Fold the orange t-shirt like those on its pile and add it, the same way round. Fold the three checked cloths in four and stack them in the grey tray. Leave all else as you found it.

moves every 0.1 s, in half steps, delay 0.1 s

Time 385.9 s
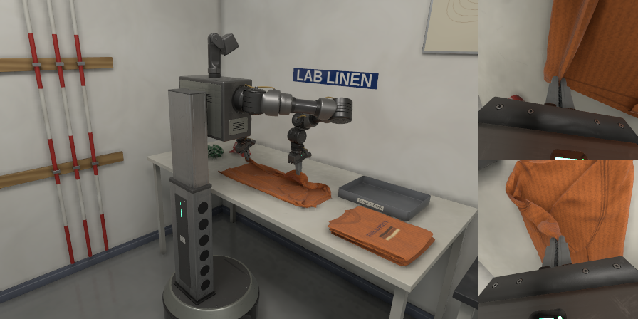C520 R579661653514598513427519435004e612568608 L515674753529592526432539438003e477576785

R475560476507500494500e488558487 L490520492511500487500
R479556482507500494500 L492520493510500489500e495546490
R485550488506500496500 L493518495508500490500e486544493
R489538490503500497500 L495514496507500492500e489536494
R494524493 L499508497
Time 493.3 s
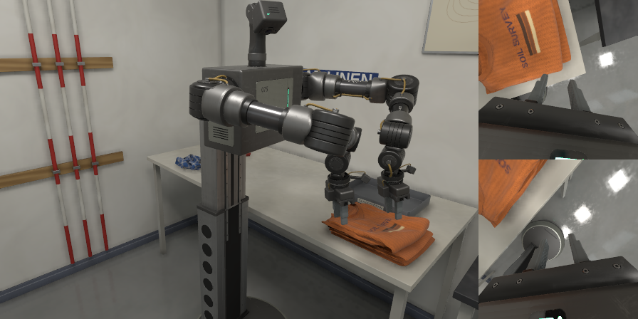C520 R585638490515599503518500402040e552549436 L634638499520598504518500402040e644538541

R502498505 L502500505 B495500500
B488500501
R499498504 L499498504 B480500501
B472500501
B465500501
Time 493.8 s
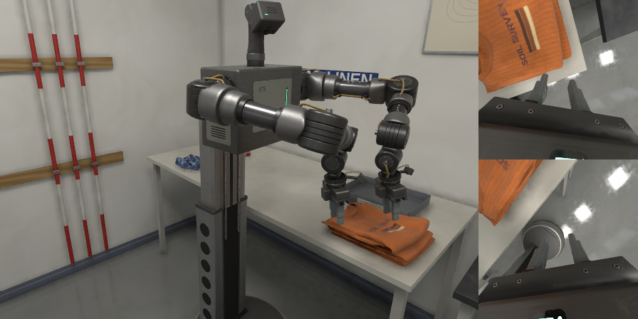C520 R581638493515599503516500401040e545548441 L630638501520598504517500401040e639538545

B457500501
B451500501
B446500502
B441500502
B436500502
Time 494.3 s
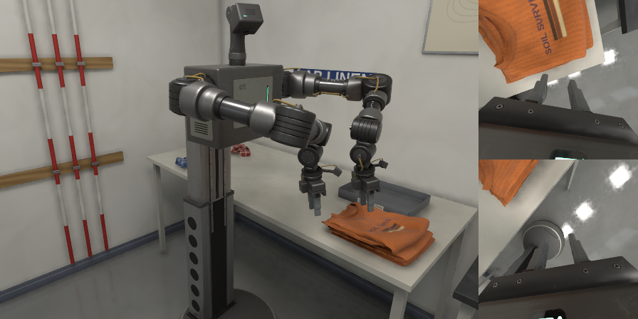C520 R563638510515599503517500401040e527548458 L612638518520598504517500401040e620538563

B431500501
B428500501
B425500502
B425500502
B424500502
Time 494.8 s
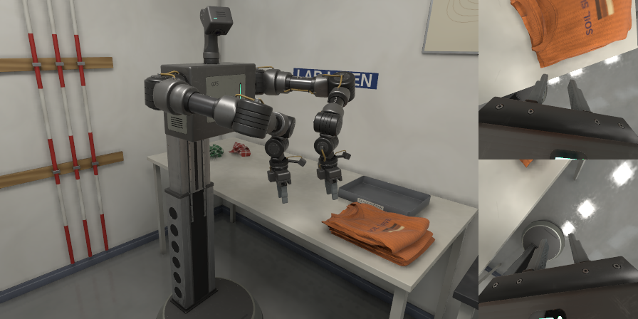C520 R539638532515599503517500401040e506548478 L588638541520598504517500402040e599538583

B423500502
B424500502
B425500502
B428500501
B430500501
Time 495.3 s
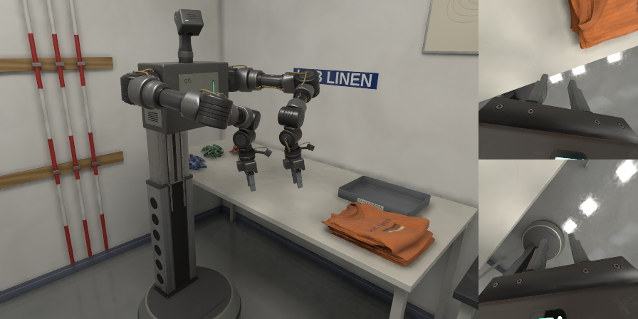C520 R508637561515599503518500402040e472548509 L557637570520598504518500402040e565538614

B435500501
B440500502
B444500502
B449500501
B456500501
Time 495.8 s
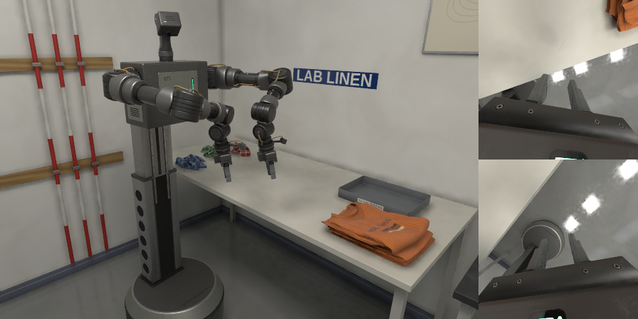C520 R486637580515599503518500402040e454548526 L535637590520598504518500402040e546538632

B463500501
B470500501
B477500500
B485500500
hold
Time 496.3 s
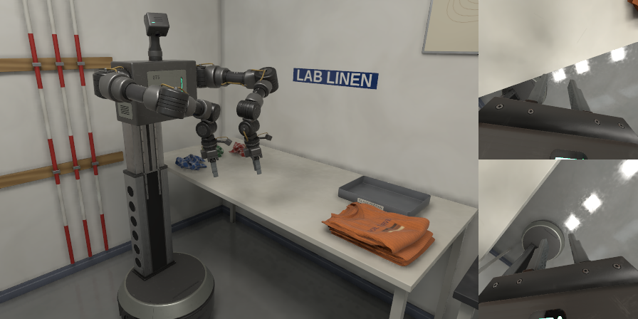C520 R473637593515599503518500402040e441548538 L522637602521598504519500402040e532538644

B498500502
B500500506
B500500513
B501500520
R501498504 B500500527
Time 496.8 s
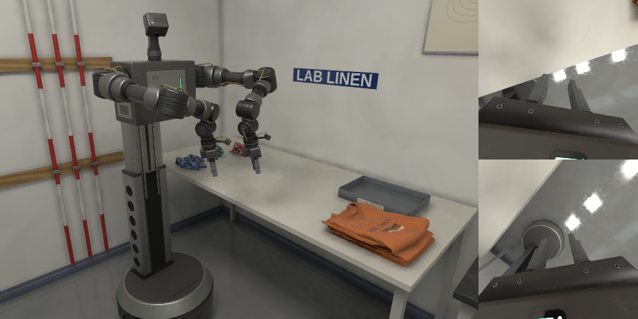C520 R473638595515599503521500402040e443548541 L522638606520598505521500402040e531538650

B500500533
L501500503 B500500538
B500500544
B500500550
R499500502500498500500 L499500502 B500500555
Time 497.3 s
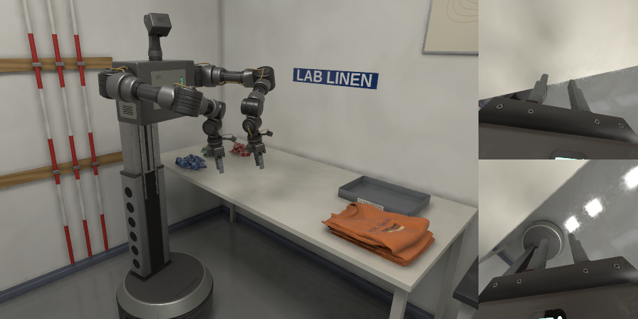C520 R480637605515599505532500405040e455548547 L526638621520598507532500405040e531538664

B500500560
B500500564
L499500502 B500500569
B500500574
B500500576
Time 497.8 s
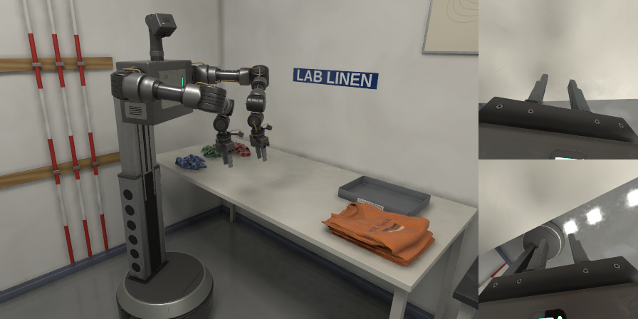C520 R488638626513599508552500415040e476548563 L530638651518598511552500414040e525538694

B500500580
R499500502 B500500583
B500500586
B500500588
B500500589
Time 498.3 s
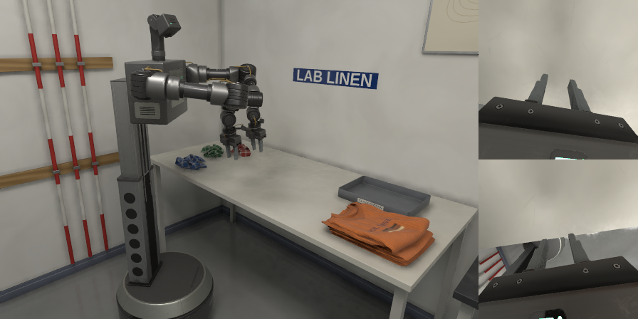C520 R492638654510599512574500433040e498549591 L525638691514598515574500433040e509538731

L497498501 B500500591
B500500591
B500500592
B500500591
B500500592
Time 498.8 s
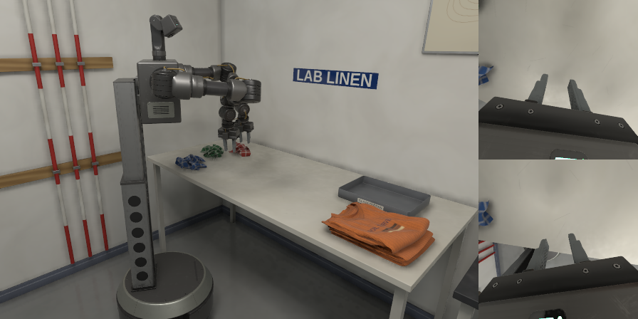C520 R486638689506599514593500463040e514549636 L504638735508598519593500462040e471538769

B499500591
L500500500 B499500588
B500500586
B501500583
B500500582
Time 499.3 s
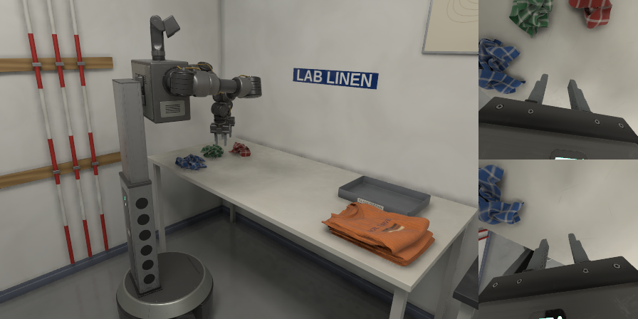C520 R470638716501599515600500493040e514549674 L473638766502598521600500493040e432538788

B500500579
B500500574
L499498497 B500500570
B500500566
B500500561
